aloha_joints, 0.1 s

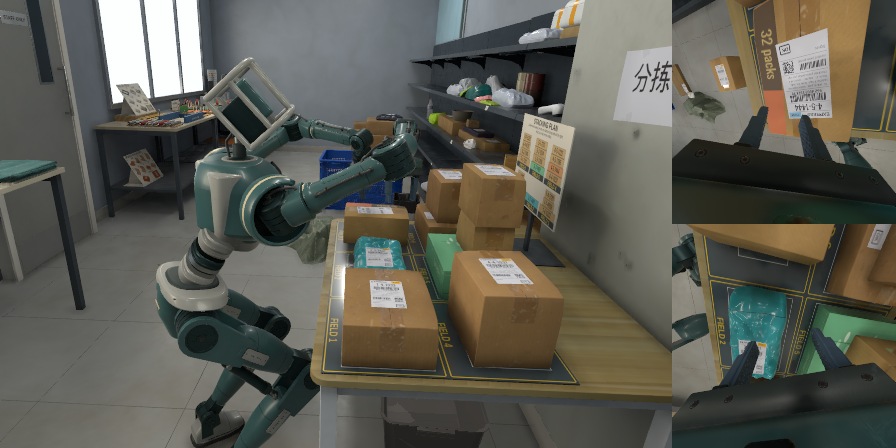R joints 124 33 -107 87 117 -96 -30, 480 -173 932, -1 -3 -100, 99 -17 0, 74. L joints 117 13 -103 87 97 -94 16, 501 54 893, 28 25 -93, -76 -54 -37, 44. Torso joints 186. Base. Camera -360 -1195 1307, 48 81 -34, 86 -50 3
[2.050, 0.224, -1.793, 1.522, 1.685, -1.641, 0.282, 0.40, 2.160, 0.583, -1.861, 1.512, 2.037, -1.684, -0.528, 0.67, 0.186, 0.000, 0.000, 0.000]

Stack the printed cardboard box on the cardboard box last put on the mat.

[2.075, 0.260, -1.785, 1.597, 1.721, -1.686, 0.418, 0.40, 2.104, 0.496, -1.839, 1.377, 2.008, -1.690, -0.680, 0.67, 0.186, 0.000, 0.000, 0.000]
